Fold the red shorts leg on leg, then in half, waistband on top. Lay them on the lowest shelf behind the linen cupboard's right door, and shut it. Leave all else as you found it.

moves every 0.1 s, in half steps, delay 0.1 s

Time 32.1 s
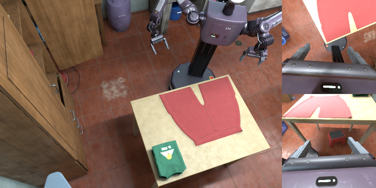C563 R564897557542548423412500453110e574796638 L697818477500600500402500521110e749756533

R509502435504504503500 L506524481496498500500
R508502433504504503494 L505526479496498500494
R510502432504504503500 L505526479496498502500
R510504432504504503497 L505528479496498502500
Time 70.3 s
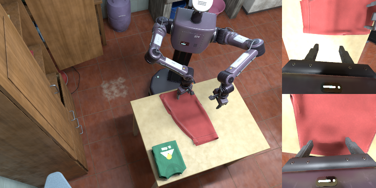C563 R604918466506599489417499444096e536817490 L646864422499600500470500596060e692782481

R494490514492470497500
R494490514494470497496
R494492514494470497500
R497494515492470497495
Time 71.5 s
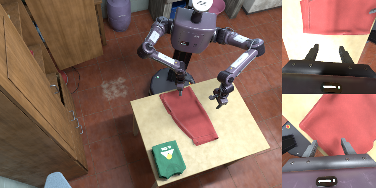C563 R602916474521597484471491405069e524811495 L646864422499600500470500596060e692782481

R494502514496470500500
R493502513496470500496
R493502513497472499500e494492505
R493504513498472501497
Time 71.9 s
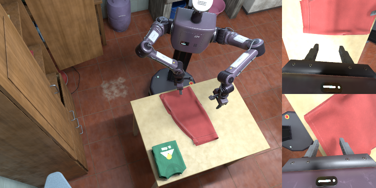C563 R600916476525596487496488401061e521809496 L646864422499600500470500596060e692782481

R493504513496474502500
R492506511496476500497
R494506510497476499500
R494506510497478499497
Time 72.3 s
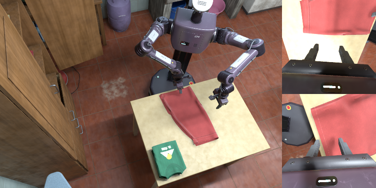C563 R599918478526596489514485402055e520809497 L646863422499600500470500596060e692782481

R494506510497480499500
R496506509498480501500
R497502506498488501500
hold
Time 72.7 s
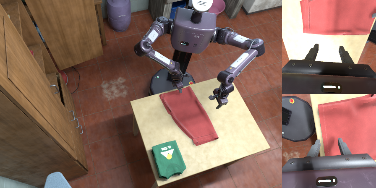C563 R598919480528596492529484406052e519809497 L646863422499600500470500596060e692782481

R499500503
hold
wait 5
R501508502
R503518501
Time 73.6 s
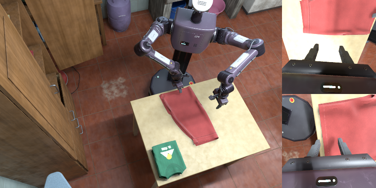C563 R598919480528596492529484406052e519809498 L646863422499600500470500596060e692782481

R504524503
R504524503
R503522501500500500500
R500520500
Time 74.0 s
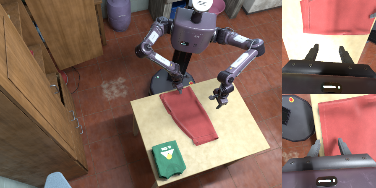C563 R599925480528596492529484406052e521814496 L646864422499600500470500596060e692782481

hold
R499502503
hold
hold
R501500502
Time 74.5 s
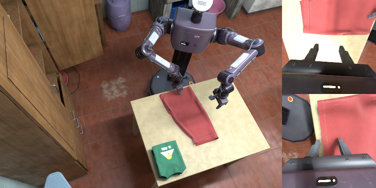C563 R599927480528596492529484406052e521815495 L646863422499600500470500596060e692782481

R501502502
R501504502
R501504502
R501504502
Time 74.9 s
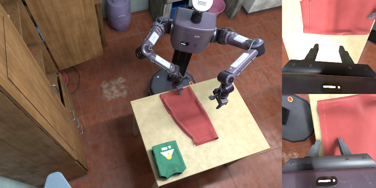C563 R600928480528596492529484406052e522816495 L646863422499600500470500596060e692782481

R501504502
hold
R501504502
R501504502
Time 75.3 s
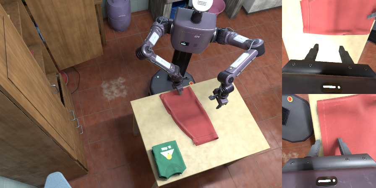C563 R600929480528596492529484406052e522816495 L646863422499600500470500596060e692782481

R501506502
R501506502500500500500
R501504502
hold
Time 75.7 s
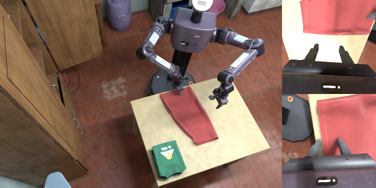C563 R600929480527596493529485406052e523816495 L646863423499600500470500596060e692782481

hold
hold
R499504503502500499500
R499506503507500501500
R499506503508500503494
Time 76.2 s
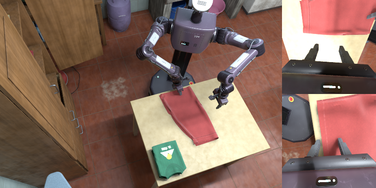C563 R600929479527596494529486405052e523816495 L646863422499600500470500596060e692782481

hold
hold
hold
R499504503
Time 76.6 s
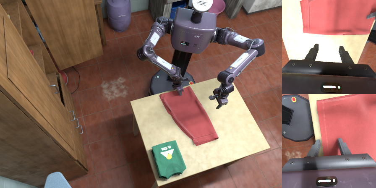C563 R600929480526597498529490405048e524816494 L646863422499600500470500596060e692782481

R501504497
R503504496500500500494
R502504495
R503504489497502499492
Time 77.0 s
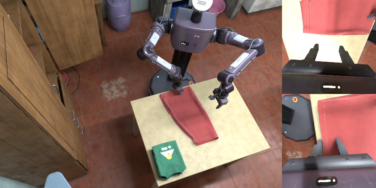C563 R600930480526597499530491405041e524817494 L646863423499600500470500596060e692782481

R503504492
R502504495497500499494
R503504492
R502504495499500498494
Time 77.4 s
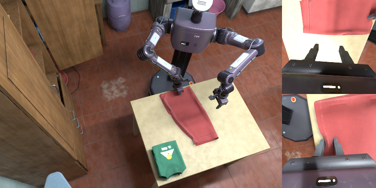C563 R600930478526597498529490405027e525817494 L646863423499600500470500596060e692782481

hold
R501504497500500500494
R502504495
R501504497500500500493
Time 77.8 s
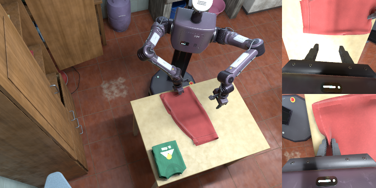C563 R601930477526596497529489405015e525817493 L646863422499600500470500596060e692782481

R502506495500500500493
R502506495500502500495
R503504492500502500495
R502506490
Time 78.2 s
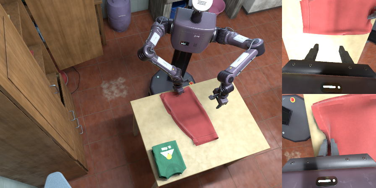C563 R601930477526597497529490405009e525817493 L646863423499600500470500596060e692782481

R501506493
hold
hold
R500504496
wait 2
R497496504497500499500
R497492508493500499500
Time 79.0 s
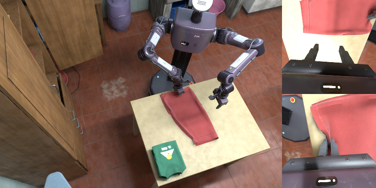C563 R601930476526597498529490405009e526817493 L646863423499600500470500596060e692782481

R497492511492500497500
R495492516492500497500
R492496520492500497500
R493498522492500497500
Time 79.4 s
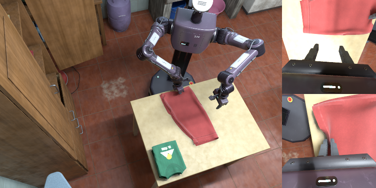C563 R601928477527596492529484406008e523816494 L646864422499600500470500596060e692782481

R493498522492500497500
R494498523492500497500
R492500524492500497500
R492500524492500497500e477516512
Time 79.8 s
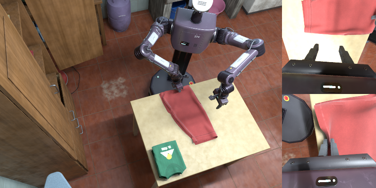C563 R600928481529595486528477407008e519817496 L646863422499600500470500596060e692782481

R492498524492500497500e475520513
R492498524492500497500e473522517
R492500524492500497500e474522516
R492500524494500497500e474518516
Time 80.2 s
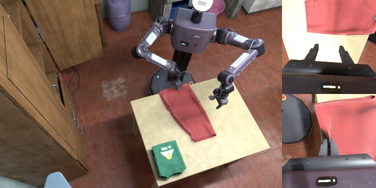C563 R598927485531593480528470409008e514820499 L646863422499600500470500596060e692782481

R493498522495500498500e475522517
R493498522493500499500e475524517
R494498519495500498500e478520518
R495498516495500498500e480518517
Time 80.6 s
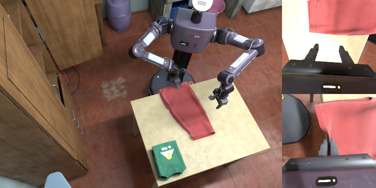C563 R597927489533591474527465410008e509825503 L646864422499600500470500596060e692782481

R498500513
hold
hold
hold
hold
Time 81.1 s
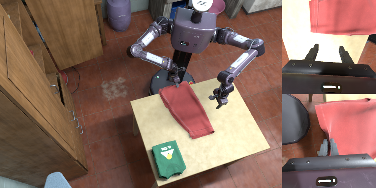C563 R596927491533590472527462411008e506827505 L646864422499600500470500596060e692782481

hold
R497498508
R495498512
R496500513
R498500513500500500512
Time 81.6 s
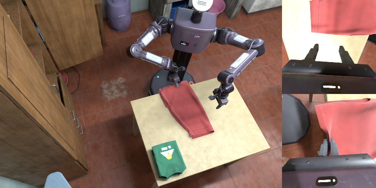C563 R596927492533590472527462411008e506827506 L646864422499600500470500596060e692782481

R498500513
R498498513500500500532e489512510
R496496513
R495494512500500500533 L498500501
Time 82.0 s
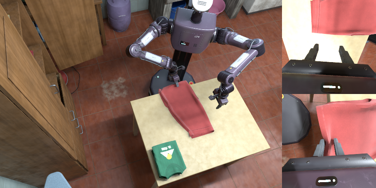C563 R595927495534590472527462411040e504829508 L646863423499600500470500596060e692782481

R496494513 L497510495499500503500
R494490514500500500510 L496524488500500504500
R491472518 L494530485500500504500
R486456521500500500505 L492532484500500504500
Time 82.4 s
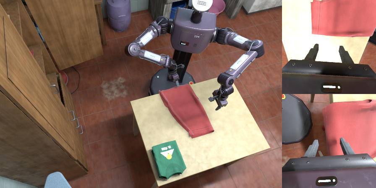C563 R594925497533590472527462411064e503829509 L645867420497600500470499596060e692784480

R482450521 L491534482499500507500
R481450515500500500503 L490536480499500507500
R482456500496500500500 L492538480499500507500
R479462486493500499500 L491540478499500507500
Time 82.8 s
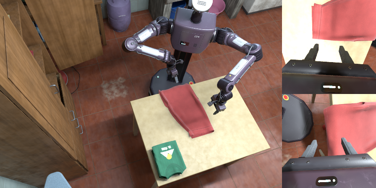C563 R590914501534590471527462412072e498822514 L643875416493600500470498596060e691789477

R477464469491502500500 L491540478500500509500
R475466452488502499504 L491540478500500509500e492538480
R475470439486502498500 L492542477499500507500e492542480
R473472426486502498500 L490544476497500508497e489546479
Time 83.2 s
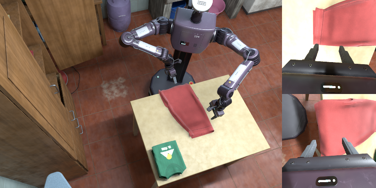C563 R585907492534587464526455415076e492817522 L641885410486599501471495596060e690796473

R471474418487502500500 L490544476498500510500e484538481
R470476416487502500504 L492544477500498509500e480534483
R472476420484502499500 L490542476499498507500
R470478425484502499500e495496512 L490542476499500507500
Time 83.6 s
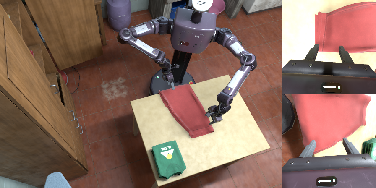C563 R578901472534582453524445420080e488815529 L638896403480598501470493595057e687806469

R469480432485502497500e491500518 L491540478499500507500
R471480436481502494500e491506518 L492538480499500507500
R472482438481500494500 L492538480499500507500
R473484440484500495500 L493536481499500507500
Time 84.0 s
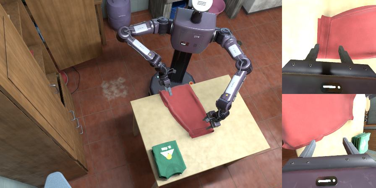C563 R572897458535575444522435427080e487815532 L636904399475597501471492595057e683811467

R473486444484500495500 L493534483499500507500
R475486448484500495500 L493532483499500507500
R478488453487500496500 L493528483499498507500
R481490460487500498500 L494524488498498505500
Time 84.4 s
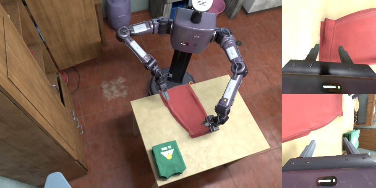C563 R566894444538566435520426436080e485818535 L635913393469595501471490595057e677820464

R489494479492500497500 L497514495499500503500
hold
R501498502
hold
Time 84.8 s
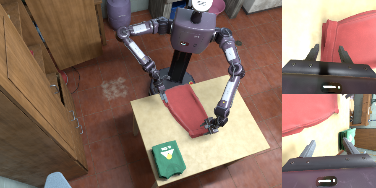C563 R564893441539563433519423438080e485819535 L634915392468595501471490595057e675822464

hold
hold
L502500504
R504498503
hold
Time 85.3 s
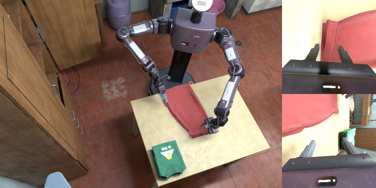C563 R564894441539563433519423438080e485819535 L634915392468595501471490595057e675822464

L504498503
hold
hold
L500508504
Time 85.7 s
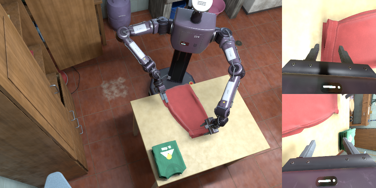C563 R565893441539563433519423438080e485819535 L634915392468595501471490595057e675822464

L500520504
L500526504499500498500
L500528504
L500530504501500497500
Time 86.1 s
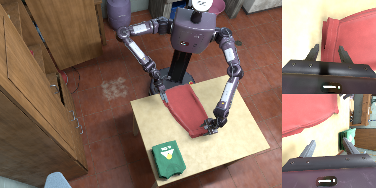C563 R565893441539563433519423438080e485819535 L634920392469595500471490595057e674825464

L502530504
L502526504499500498500
L502522504
L502510504
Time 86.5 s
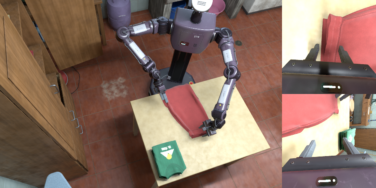C563 R564893441539563433519423438080e485819535 L634926392470595501471490595057e670829464

L501502506
hold
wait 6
L500500504
L498504505
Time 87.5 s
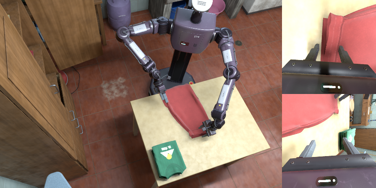C563 R565893441539563433519423438080e485819535 L634927392470595501471490595057e670831464

L498508505
L498508505
L498508505
L497508504
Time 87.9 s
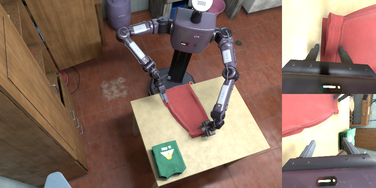C563 R564893441539563433519423438080e485819535 L634929392470595501471490595057e669832464

L499508503
L497512504
hold
hold
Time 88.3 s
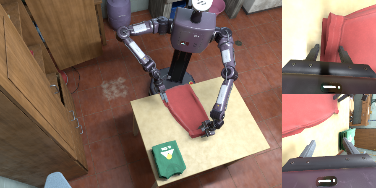C563 R565893441539563433519423439080e485819535 L633930392470596500471491595056e667833464

L498510505
hold
hold
hold
L500508504503500501494
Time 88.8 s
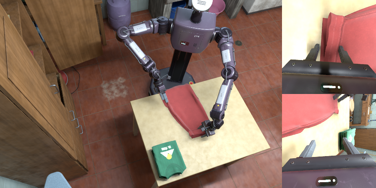C563 R565893441539563433519423438080e486819534 L633930392471596500471491595056e667833464

R500500500
hold
hold
L499508507500502500492
